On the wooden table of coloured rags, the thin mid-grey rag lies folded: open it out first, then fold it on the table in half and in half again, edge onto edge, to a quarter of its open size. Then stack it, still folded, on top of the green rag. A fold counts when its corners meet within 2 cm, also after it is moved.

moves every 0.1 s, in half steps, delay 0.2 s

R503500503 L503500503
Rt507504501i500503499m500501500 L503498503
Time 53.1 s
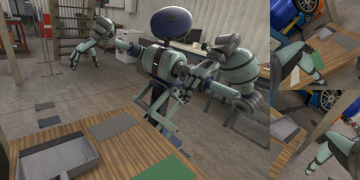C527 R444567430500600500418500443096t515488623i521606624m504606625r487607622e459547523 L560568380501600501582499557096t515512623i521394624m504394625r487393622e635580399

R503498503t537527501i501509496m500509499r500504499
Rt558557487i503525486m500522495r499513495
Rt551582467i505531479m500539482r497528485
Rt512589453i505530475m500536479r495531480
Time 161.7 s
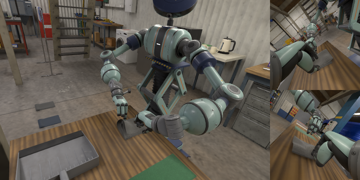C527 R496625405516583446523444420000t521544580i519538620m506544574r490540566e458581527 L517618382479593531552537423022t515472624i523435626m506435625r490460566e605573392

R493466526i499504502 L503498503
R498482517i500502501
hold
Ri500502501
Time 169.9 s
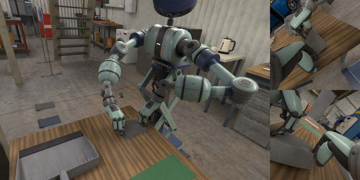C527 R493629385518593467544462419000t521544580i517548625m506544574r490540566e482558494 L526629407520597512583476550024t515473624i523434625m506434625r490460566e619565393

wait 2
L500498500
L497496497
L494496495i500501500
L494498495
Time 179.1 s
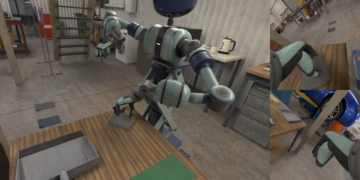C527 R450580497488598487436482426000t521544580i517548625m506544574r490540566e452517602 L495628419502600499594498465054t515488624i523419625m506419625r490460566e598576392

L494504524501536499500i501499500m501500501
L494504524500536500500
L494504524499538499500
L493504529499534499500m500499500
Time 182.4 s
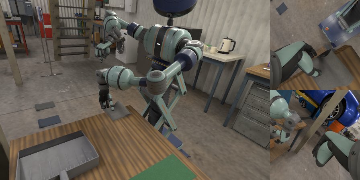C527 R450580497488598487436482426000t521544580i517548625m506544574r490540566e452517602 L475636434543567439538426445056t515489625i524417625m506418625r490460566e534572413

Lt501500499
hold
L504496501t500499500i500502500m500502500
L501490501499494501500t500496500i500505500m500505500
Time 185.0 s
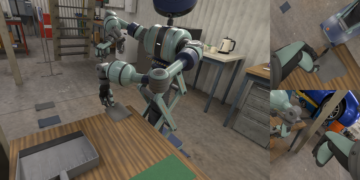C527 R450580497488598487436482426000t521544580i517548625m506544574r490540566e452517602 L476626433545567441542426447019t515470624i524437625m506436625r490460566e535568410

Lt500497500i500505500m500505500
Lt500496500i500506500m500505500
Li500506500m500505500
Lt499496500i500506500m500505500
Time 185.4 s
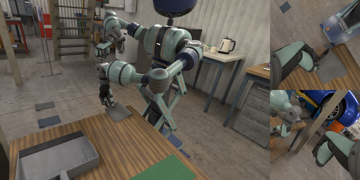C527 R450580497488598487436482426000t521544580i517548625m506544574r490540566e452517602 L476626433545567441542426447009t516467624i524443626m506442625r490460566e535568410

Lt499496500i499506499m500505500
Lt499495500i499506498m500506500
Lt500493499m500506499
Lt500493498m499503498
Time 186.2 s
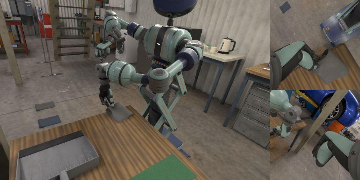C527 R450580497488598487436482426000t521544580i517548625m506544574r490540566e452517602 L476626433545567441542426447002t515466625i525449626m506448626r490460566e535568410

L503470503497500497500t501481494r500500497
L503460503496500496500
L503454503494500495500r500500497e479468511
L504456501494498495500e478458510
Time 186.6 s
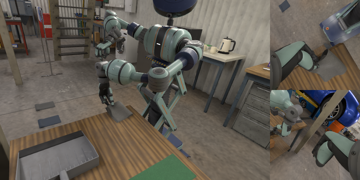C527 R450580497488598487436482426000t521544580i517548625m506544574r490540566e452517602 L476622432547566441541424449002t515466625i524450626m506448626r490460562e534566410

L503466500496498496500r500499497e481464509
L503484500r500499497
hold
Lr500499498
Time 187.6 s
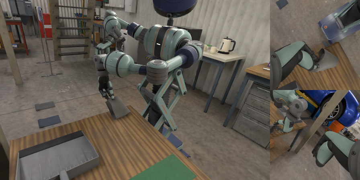C527 R450580497488598487436482426000t521544580i517548625m506544574r490540566e452518602 L476613432550561438538421452002t515465625i524449626m506448626r490457556e531558411

Re494498486 L531432460493506496500e512432484
Re494500486 L539440446494506495500e523432478
L543456429e537446471
L547478418499502499500e547476467
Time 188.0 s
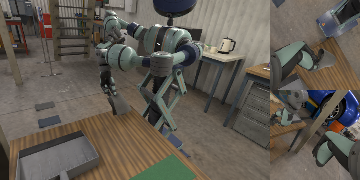C527 R449580497488598487436482426000t521544580i517548625m506544574r490540566e452517602 L480602425549557434534418454002t515465625i524449626m506448626r490457556e534547407

L550490413
L548494411499500499500
L548496411
L548496414499502499500
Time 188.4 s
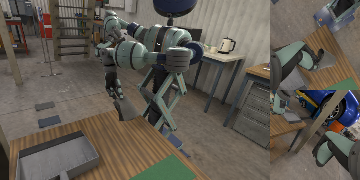C527 R450580497488598487436482426000t521544580i517548625m506544574r490540566e452517602 L490598406548556433533417455002t515465625i524450626m506448626r490457556e547538398

L550496413e544500481
L550496413499502499500
L548496411
L547498413499502499500
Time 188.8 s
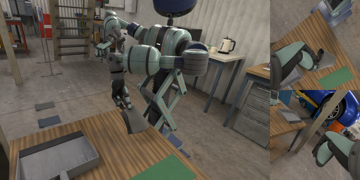C527 R450580497488598487436482426000t521544580i517548625m506544574r490540566e452517602 L500597386548555432531416455002t515465625i524450626m506448626r490457556e561538391

L548496411
L548496411497502500500
L550496413e520502496
L550496413499502499500e510500498
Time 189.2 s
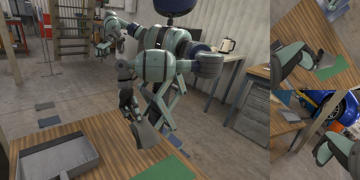C527 R450580497488598487436482426000t521544580i517548625m506544574r490540566e452517602 L510597366548554431530416455002t515466625i524450626m506448626r490457556e573539388

L550500416497502497500e504512498
L551506417
L550512424494500497500
L546512434491500495500
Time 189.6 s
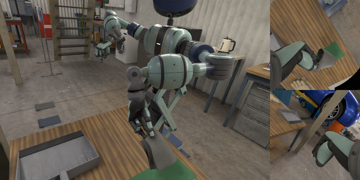C527 R450580497488598487436482426000t521544580i517548625m506544574r490540566e452517602 L521597346548552429529415456002t515466625i524450626m506448626r490457556e582539387

L537512450493500496500
L528508463494500497500
L515504484
hold
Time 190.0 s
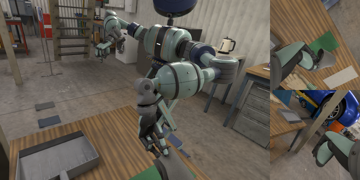C527 R450580497488598487436482426000t521544580i517548625m506544574r490540566e452517602 L530600332549548427527412460002t515466625i524450626m506448626r490457556e586542386

L503498503
hold
hold
hold
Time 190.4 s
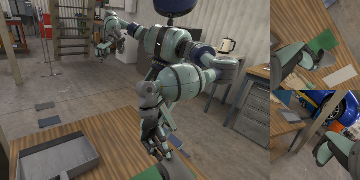C527 R450580497488598487436482426000t521544580i517548625m506544574r490540566e452517602 L531600330549547427526412461002t515466625i523450626m506448626r490457556e587542386

hold
hold
hold
hold
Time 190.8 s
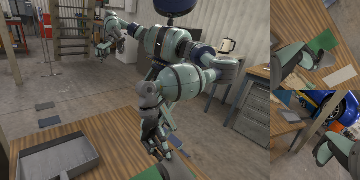C527 R450580497488598487436482426000t521544580i517548625m506544574r490540566e452517602 L531600330549547427526412461002t515466625i523450626m506448626r490457556e587542386

hold
hold
hold
hold
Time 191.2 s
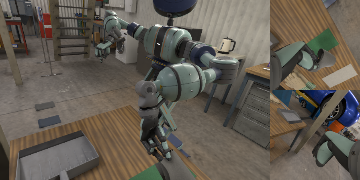C527 R450580497488598487436482426000t521544580i517548625m506544574r490540566e452517602 L531600331549547427526412461002t515466625i523450626m506448626r490457556e587542386

hold
L499514510
L494532516503500503500
L490546520506500503500
L487552523509502505500
L487552526512502508500
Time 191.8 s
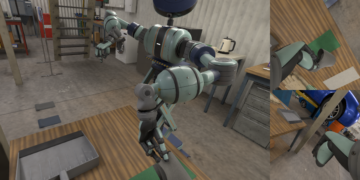C527 R450580497488598487436482426000t521544580i517548625m506544574r490540566e452517602 L530605333549549428527413460002t515466625i523450626m506448626r490457556e586543386

L486550528515500511500
L486548530516500512500
L486544530516500512500e465522503
L487534523513500509500e463516505
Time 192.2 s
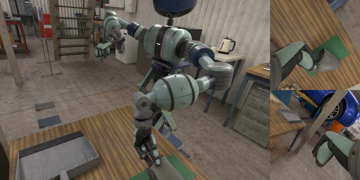C527 R450580497488598487436482426000t521544580i517548625m506544574r490540566e452517602 L526618338545558433532419451002t515465625i524449626m506448626r490457556e585548386

L492522517507500507500
L498512511504500504500
hold
hold
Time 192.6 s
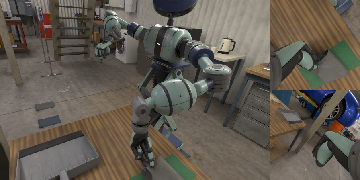C527 R449580497488598487436482426000t521544580i517548625m506544574r490540566e452517602 L523625343541566438537425445002t515465625i524449626m506448626r490457556e584551386

hold
Li498510496
Lt501488496i499504498m500503497r500501503
Lt500498498i500492501m500494499r500501505
Lt500505499i500489499m500489499r500503509
Lt500507500i500486500m500489500
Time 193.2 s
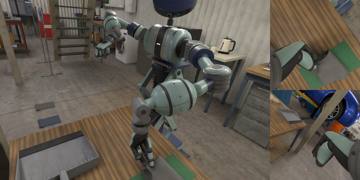C527 R450580497488598487436482426000t521544580i517548625m506544574r490540566e452517602 L523625343541567438537426445002t515465625i524449626m506447626r490457557e584551386

Li500490499r500501505
Li499496500m500497500r500500502
Lt500501500
L500498506i500501500
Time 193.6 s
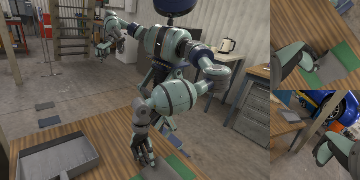C527 R450580497488598487436482426000t521544580i517548625m506544574r490540566e452517602 L523625343541567438537426445020t515471625i524435625m506435625r490460565e584551386

L491498519
L480494536
L475482545
L474466547
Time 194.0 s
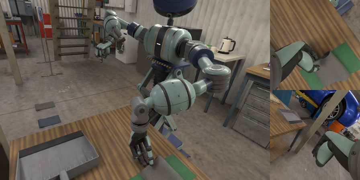C527 R450580497488598487436482426000t521544580i517548625m506544574r490540566e452517602 L521625345541567438537426445020t515471624i524435625m506435625r490460566e583551386

L484444542
L495430541
L500432554
Re494500486 L499442567e482478502
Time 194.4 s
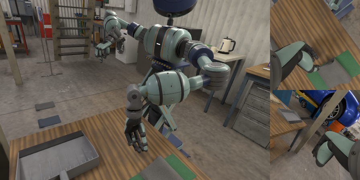C527 R449580497488598487436483426000t521544580i517548625m506544574r490540566e452517602 L516616355541567438537425445020t515471624i524436625m506435625r490460566e582549386

L499448572e479476502
L499450569
L499456561
L501466547
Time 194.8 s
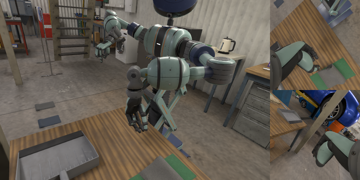C527 R450580497488598487436482426000t521544580i517548625m506544574r490540566e452517602 L515603369541567438537425445020t515471624i524436625m506435625r490460566e584543386

L501480525
hold
hold
hold
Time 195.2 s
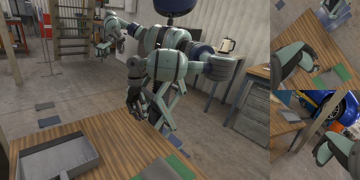C527 R450580497488598487436482426000t521544580i517548625m506544574r490540566e452517602 L515597377541567438537425445020t515471624i524436625m506435625r490460566e584540386

L517508481512500508500t500502500i500498500m500498500
L533514457523500516500t500506500i500494500m500494500
L541518443528500520500t500509500i500491500m500491500
L541520443529500521500t500511500i500489500m500489500
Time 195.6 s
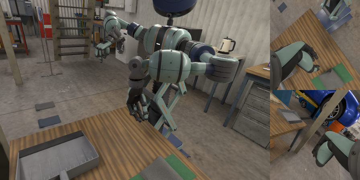C527 R449580497488598487436482426000t521544580i517548625m506544574r490540566e452517602 L516599374539572442540430440022t515472624i524435625m506434625r490460566e586541386

L540520444531500520500t500511500i500489500m500489500
L537518444531500520500t500509500i500492500m500492500
L539520446529500521500t500505500
L541522443529500521500
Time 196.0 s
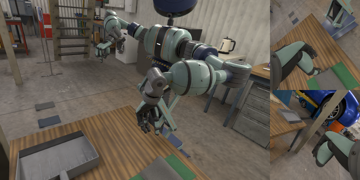C527 R450580497488598487436482426000t521544580i517548625m506544574r490540566e452517602 L524604362527588461549453427047t515484625i524422625m506421625r490460566e599545386

L541522443528500520500
L540522447528500520500
L535522453526500519500
L529524462523500516500
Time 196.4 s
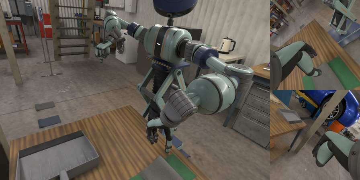C527 R450580497488598487436482426000t521544580i517548625m506544574r490540566e452517602 L532610349512598482555479419053t515487625i524419625m506419625r490460566e603549387

L526532472519500512500
L518548484510500507500
L510556492
L506548500
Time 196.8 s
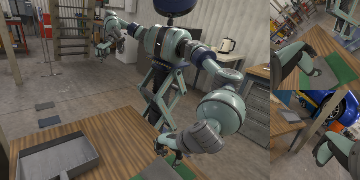C527 R450580497488598487436482426000t521544580i517548625m506544574r490540566e452517602 L537616342501600500556499417053t515487625i524419625m506419625r490460566e595554387

L503530506
L502514507500500500500
hold
hold
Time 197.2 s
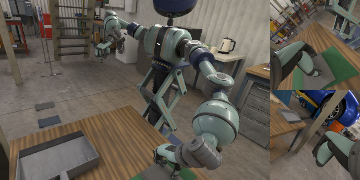C527 R450580497488598487436482426000t521544580i517548625m506544574r490540566e452517602 L538626340500600500556500417053t515487625i524419625m506419625r490460566e589559387

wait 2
Lt500501500
L505500510
hold
L503500511
L503500511
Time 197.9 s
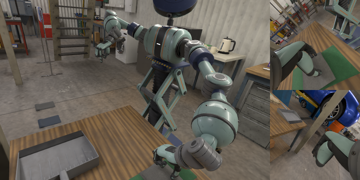C527 R450580497488598487436482426000t521544580i517548625m506544574r490540566e452517602 L538626340501600500556500417054t515488624i524419625m506419625r490460566e587560387

hold
hold
L505490510
L505480510
L505468507
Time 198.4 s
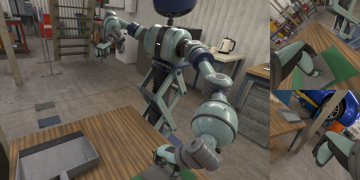C527 R450580497488598487436482426000t521544580i517548625m506544574r490540566e452517602 L538627340501600500556500417054t515488624i524419625m506419625r490460566e588560387

L505460507
L506452514
L510448522
L517446532
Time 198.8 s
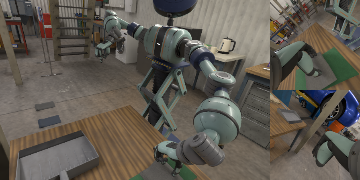C527 R450580497488598487436482426000t521544580i517548625m506544574r490540566e452517602 L538621340501600500556500417054t515488625i524419625m506419625r490460566e590557387

L523448546
L528454561500500500500
L530456568e556480510
L531460566
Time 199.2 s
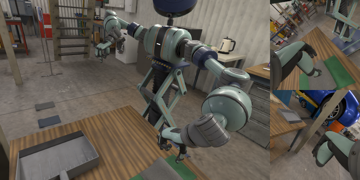C527 R450580497488598487436483426000t521544580i517548625m506544574r490540566e452517602 L541610346501600500556499417054t515488625i524419625m506419625r490460566e603553387

L528464561
L525468553
L522472547
L519476539
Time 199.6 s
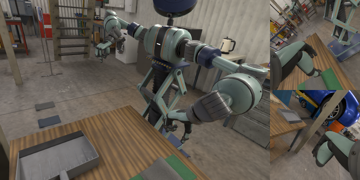C527 R450580497488598487436482426000t521544580i517548625m506544574r490540566e452517602 L547601360501600499556499417054t515488625i524419625m506419625r490460566e620548391

L516482530
L511490518
L505496507
L501498501500500500500
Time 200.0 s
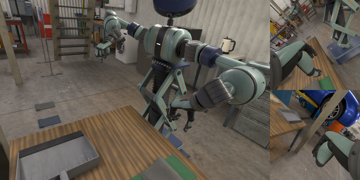C527 R450580497488598487436482426000t521544580i517548625m506544574r490540566e452517602 L550596368501600499556499417054t515488625i524419625m506419625r490460566e629546395

hold
hold
hold
hold
